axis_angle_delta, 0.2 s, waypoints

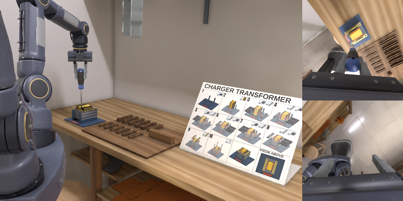R 346 -279 481, 0 0 -100, 0 -100 0, 110. L 222 561 245, 0 -3 -100, 100 -3 0, 31. Base. Camera 260 -889 493, 20 95 -25, 98 -20 3

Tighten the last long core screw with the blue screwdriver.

right position: 0.0 0.0 0.0; rotation: 0.62 -0.78 0.00 0.1
left position: 0.1 0.0 0.0; rotation: 0.00 -0.01 1.00 29.0; gripper: 2.2
base: 0.0 0.0 0.0
